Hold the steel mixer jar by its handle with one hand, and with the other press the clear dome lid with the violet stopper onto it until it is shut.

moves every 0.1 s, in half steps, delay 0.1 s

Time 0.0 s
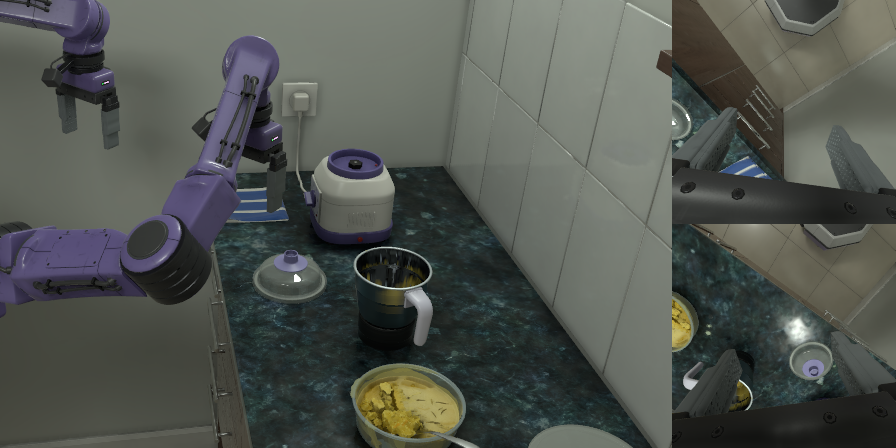C529 R477658546500600500416500554094e457642475 L402661602500600500416500554094e318601594

hold
R501508506498488500500
R505518517494470501464
R512534532491444504500
R517550548485422505500
R520560555483408505500
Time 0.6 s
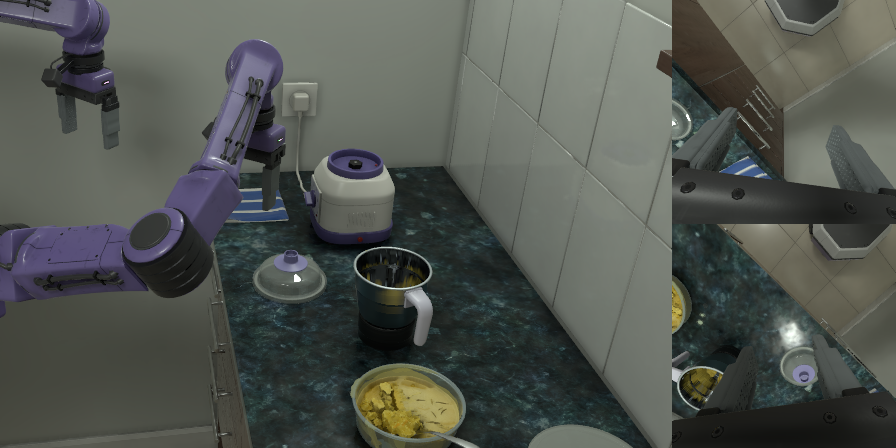C529 R479661550499600496407501536058e458641477 L402661602500600500416500554094e319602594

R523564559480400502500
R525562561482398499500
R527562560483398495500
R527562562483398493500
R527564562484398491500
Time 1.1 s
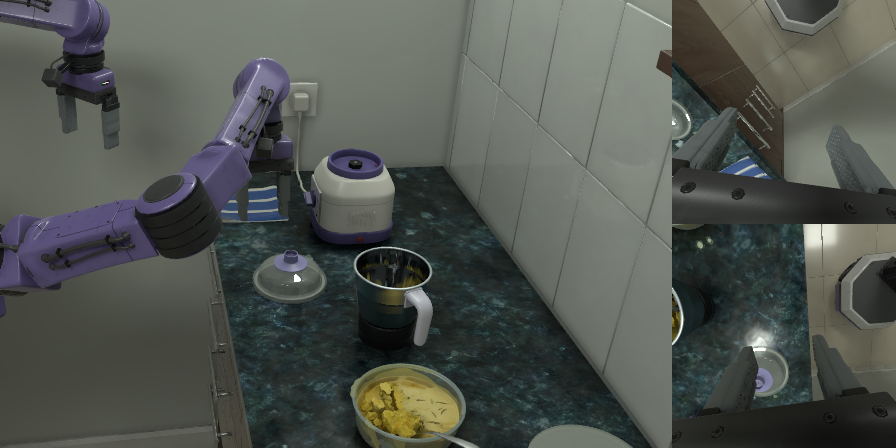C529 R483673561505599484404500470058e459635490 L402661602500600500416500554094e319602594

R530564564486398488500
R530562566487398486500
R530562568491398481500
R529562570495396481500
R527562572497396480500
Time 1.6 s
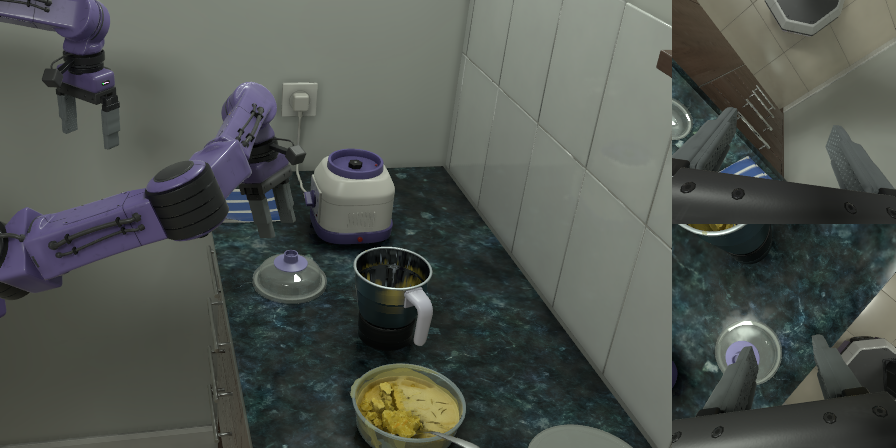C529 R490689576529595486458500409058e460635501 L402661602500600500416500554094e319602594

R527560574498398480500
R525558573502402479500
R525556571505406481500
R519548560507418484500
R515538548506432487500
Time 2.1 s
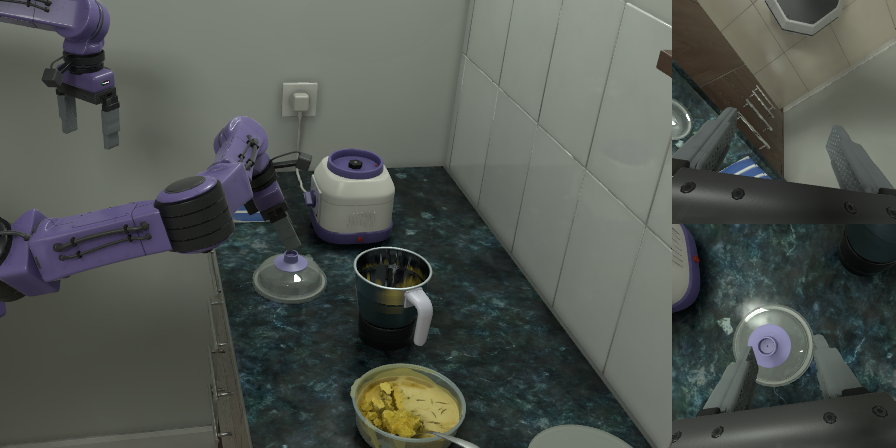C529 R495702592543589513530500405058e463641502 L402661602500600500416500554094e319602594

R508524531505456491500
R503512518503476495500
hold
hold
R500498500
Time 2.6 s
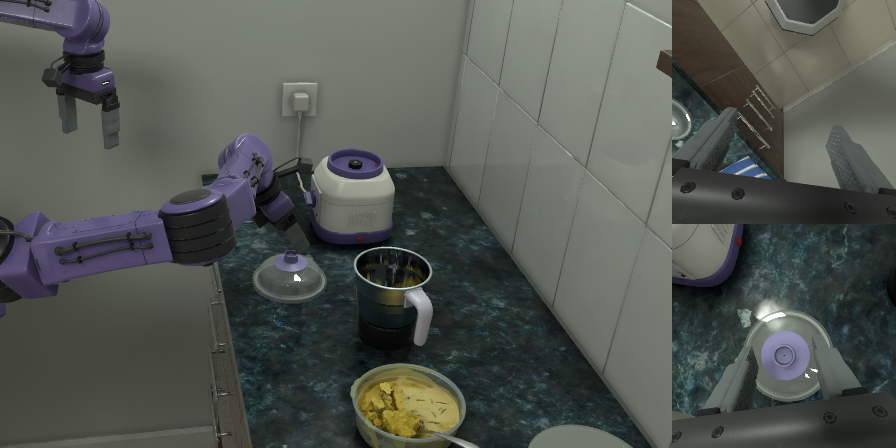C529 R497706597542587526553500415058e464645501 L402661602500600500416500554094e319602594

hold
R502510502
R503528506
R505542507500500498500
R506546509
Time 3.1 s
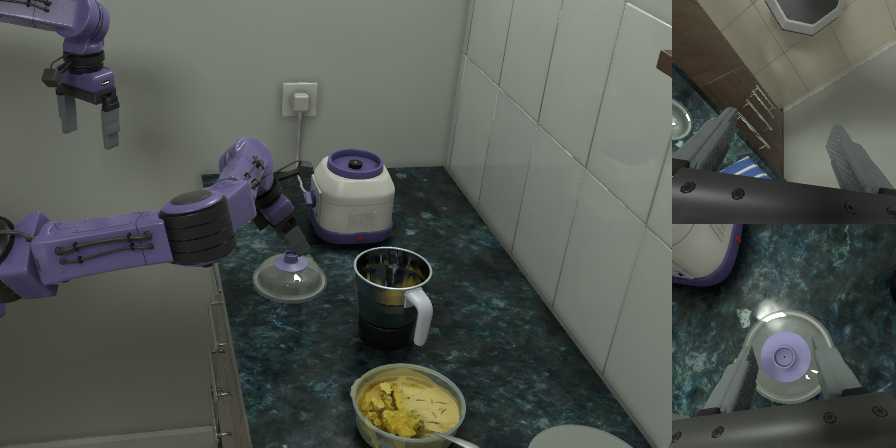C529 R497709598542587526553500415058e464645501 L402661602500600500416500554094e319602594

R505538507
R503526506
R500514502
hold
hold
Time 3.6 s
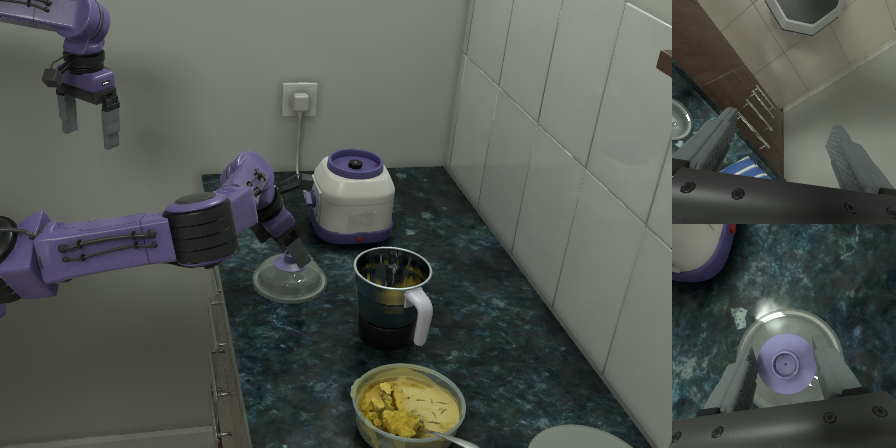C529 R498715599543587526553500415058e465647504 L402661602500600500416500554094e319602594

R500500500502500500460
R500500500502500500460
R500500500500500500460
R500500500500500500490
R500500500500500500490
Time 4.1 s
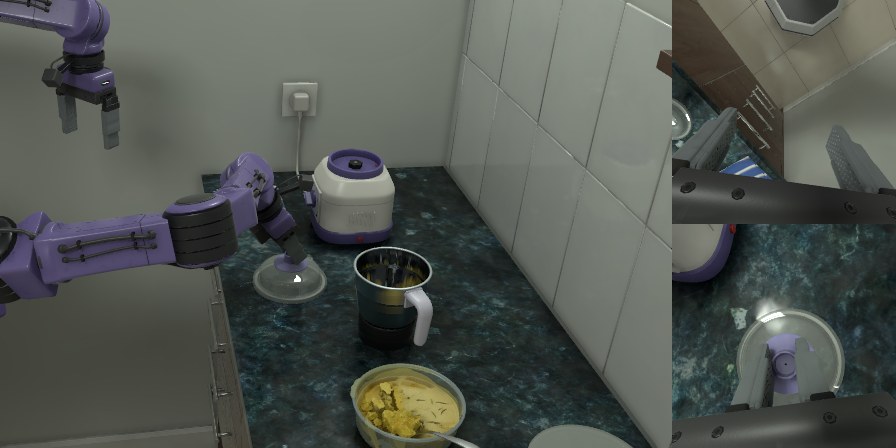C529 R498715599543586527553500415026e465648503 L402661602500600500416500554094e319602594

R500500500500500500490
hold
hold
hold
hold
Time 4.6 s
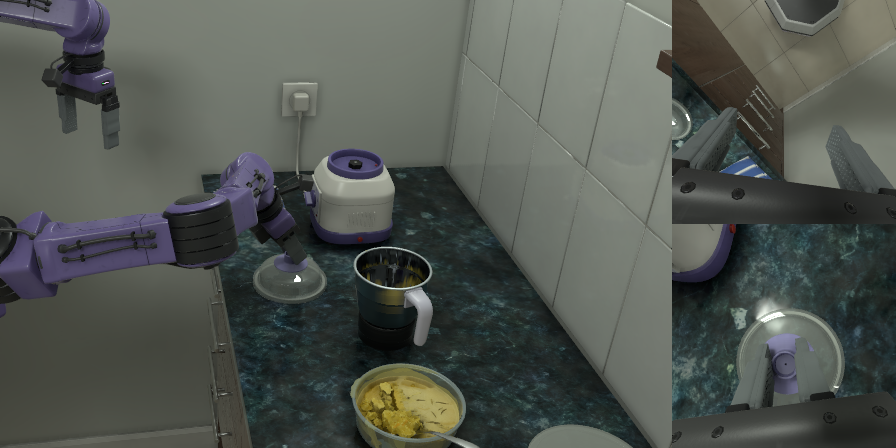C529 R498715599543586527553500415026e465648504 L402661602500600500416500554094e319602594

R502484498
R505464495
R511430492
R514402487
R516384485
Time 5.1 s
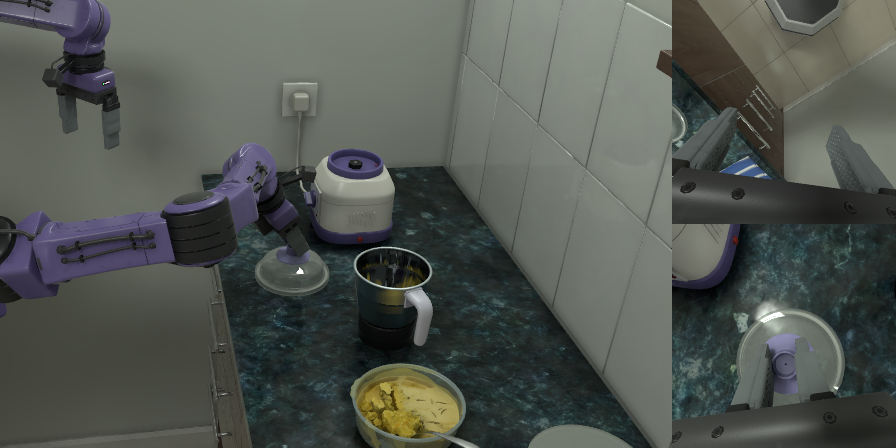C529 R499708598543586527553500415026e464646502 L402661602500600500416500554094e319602594

R517378483
R517378483
R521380482
R532390472
R548406459
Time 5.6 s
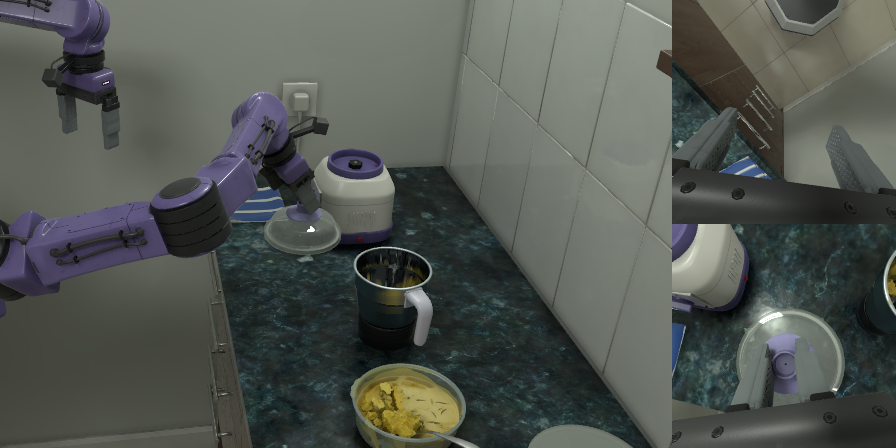C529 R503682594543586527553500415026e462639498 L402661602500600500416500554094e319602594

R567438441
R583468428
R590490421
R594498420
R592498421
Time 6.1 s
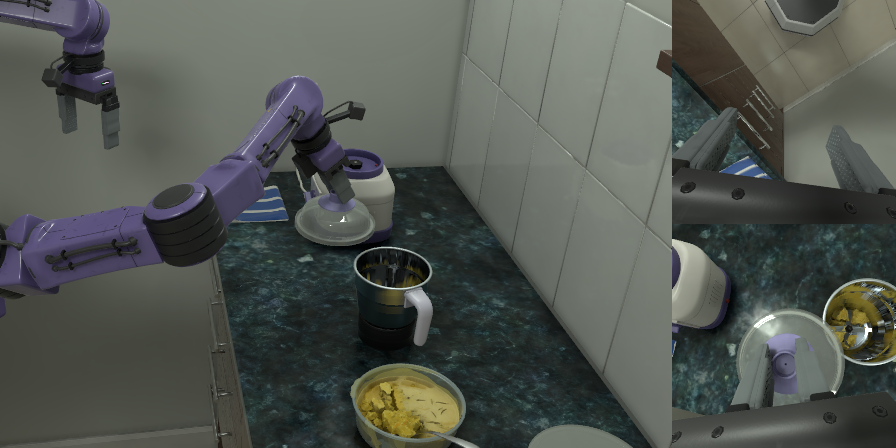C529 R519672581542586527553500415026e461639492 L402661602500600500416500554094e319602594

R590498421
R584498424
R577500432
R563500444
R548500459
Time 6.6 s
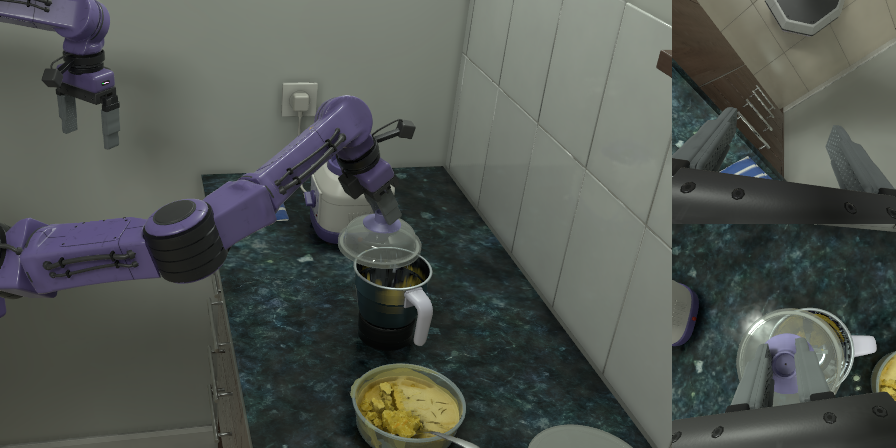C529 R536672566542586527553500415026e462643488 L402661602500600500416500554094e319602594

R526498477
hold
hold
hold
hold
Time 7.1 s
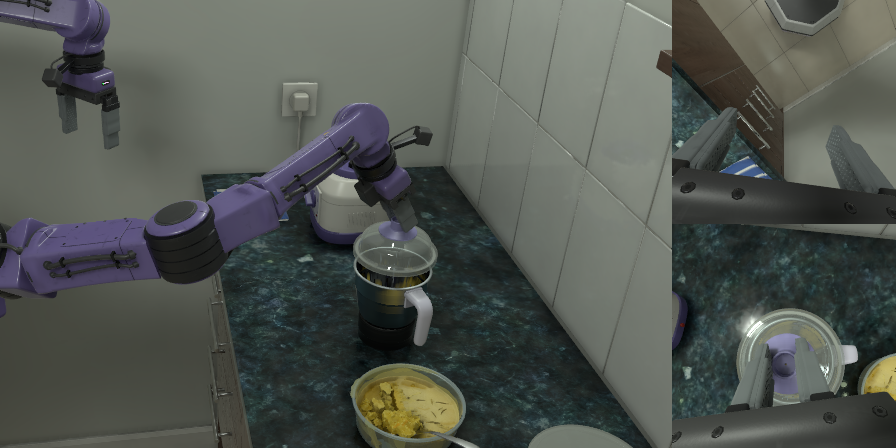C529 R543672561543586527553500415026e462643488 L402661602500600500416500554094e319602594

R498510500
R498522498
R498532498
R500534498
R500528500
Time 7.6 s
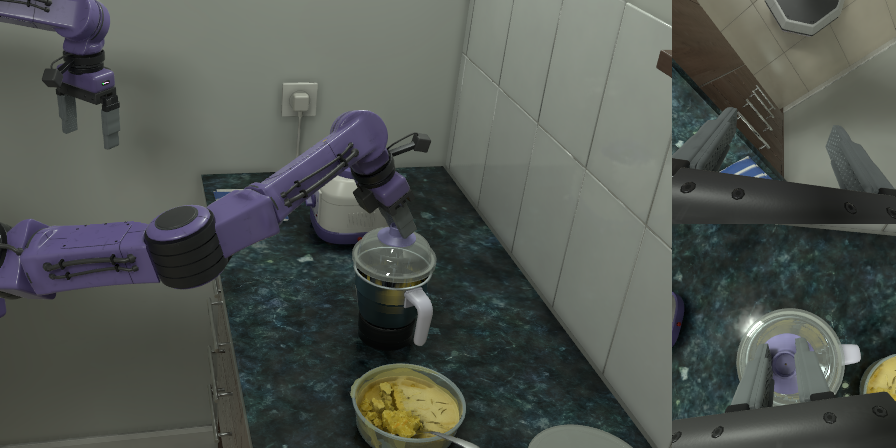C529 R543676561543586527553500415026e462644487 L402661602500600500416500554094e319602594

R500522500
R498514500
R498510500
R498506500
hold
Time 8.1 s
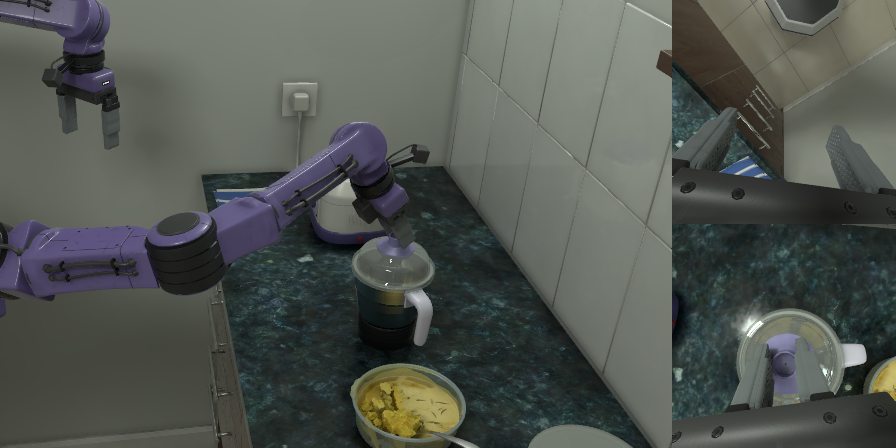C529 R543680561543586527553500415026e462646486 L402661602500600500416500554094e319602594

hold
R500502500500500500520
hold
hold
hold
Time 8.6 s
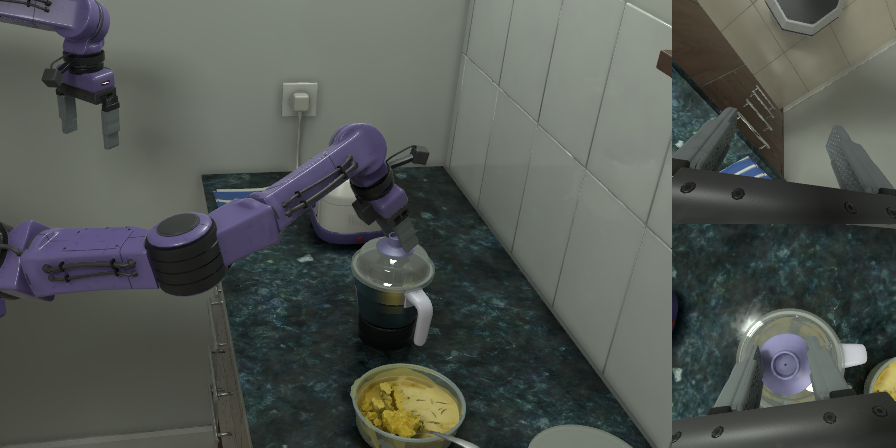C529 R543681561543586527553500415046e462647486 L402661602500600500416500554094e319602594

R491492495
R480482489502500498500
R468472469505500491500
R461468442511498484500
R463478415516498475494
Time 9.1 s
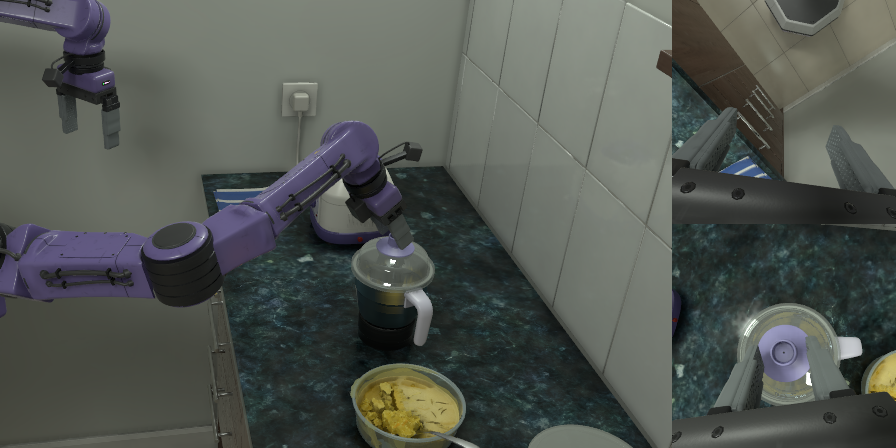C529 R539678558545585528553500415046e462648482 L402661602500600500416500554094e319602594

R476496399519498470500
R490520396521500468500e442662415
R503540400520500466500e429658433
R509560415520500466500e420646449
R517580438520500466500e419634470
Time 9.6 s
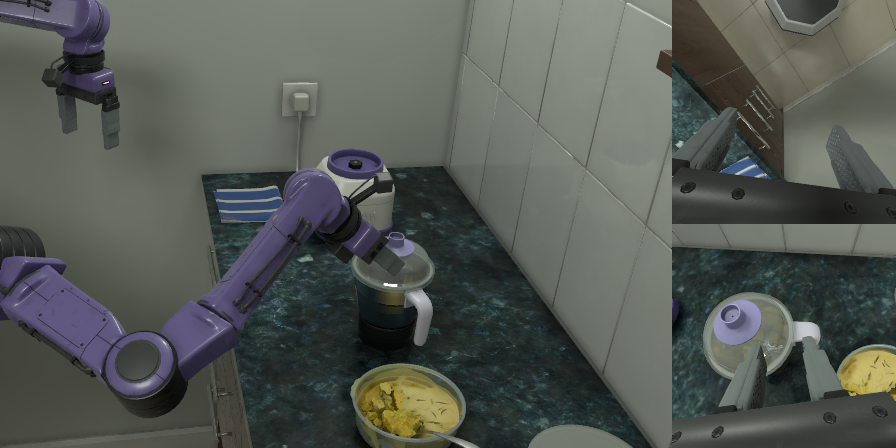C529 R536680537562567540554500416040e452678462 L402661602500600500416500554094e319602594

R522594462519500468500e423604477
R522600476517498471500e429586486
R520588484516498475500e439564490
R514572489513500479500e454544492
R509548492510500486500e470522491
